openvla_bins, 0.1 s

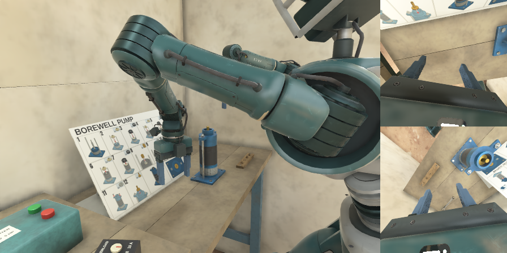R 172 -90 967, 3 97 24, -91 13 -40, 60. L -48 156 727, 2 97 23, 81 -15 56, 82. Base. Camera 410, -3 -98 -22

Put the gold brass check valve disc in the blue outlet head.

done
